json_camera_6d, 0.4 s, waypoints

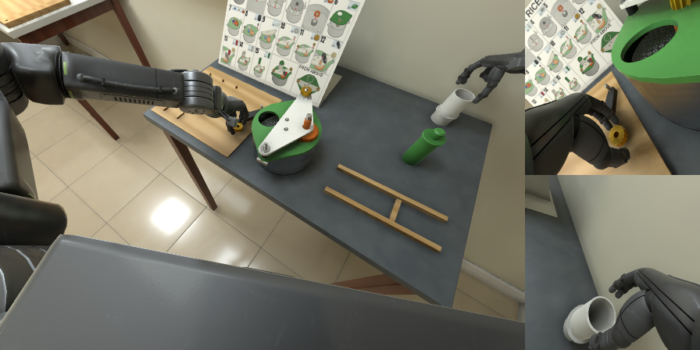R 554 -229 562, 0 49 87, -3 -87 49, 63, tips 13 2 104, 20 77 106, 5 77 105, -9 33 55, -18 33 50. L -73 -143 614, 1 49 87, -50 76 -43, 35, tips 13 -15 104, 20 -64 105, 5 -63 105, -8 -34 56, -18 -33 50. Base. Head 10 60. Camera 486, 0 -50 -87
{"right": {"position": [0.554, -0.229, 0.562], "rotation": [-1.000, 0.026, -0.011, -0.028, -0.869, 0.494], "gripper": 0.063, "thumb": [0.013, 0.002, 0.104], "index": [0.020, 0.077, 0.106], "middle": [0.005, 0.077, 0.105], "ring": [-0.009, 0.033, 0.055], "little": [-0.018, 0.033, 0.050]}, "left": {"position": [-0.073, -0.143, 0.614], "rotation": [0.867, 0.430, -0.250, -0.498, 0.755, -0.427], "gripper": 0.035, "thumb": [0.013, -0.015, 0.104], "index": [0.020, -0.064, 0.105], "middle": [0.005, -0.063, 0.105], "ring": [-0.008, -0.034, 0.056], "little": [-0.018, -0.033, 0.050]}, "base": [0.000, 0.000, 0.000], "head": [0.176, 1.047]}

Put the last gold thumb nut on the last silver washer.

{"right": {"position": [0.554, -0.228, 0.562], "rotation": [-1.000, 0.026, -0.011, -0.028, -0.869, 0.494], "gripper": 0.063, "thumb": [0.013, 0.002, 0.104], "index": [0.021, 0.077, 0.105], "middle": [0.005, 0.077, 0.105], "ring": [-0.009, 0.033, 0.055], "little": [-0.017, 0.033, 0.050]}, "left": {"position": [-0.073, -0.140, 0.618], "rotation": [0.867, 0.430, -0.250, -0.498, 0.756, -0.426], "gripper": 0.028, "thumb": [0.013, -0.021, 0.104], "index": [0.020, -0.058, 0.105], "middle": [0.005, -0.058, 0.105], "ring": [-0.008, -0.034, 0.056], "little": [-0.018, -0.033, 0.050]}, "base": [0.000, 0.000, 0.000], "head": [0.176, 1.047]}
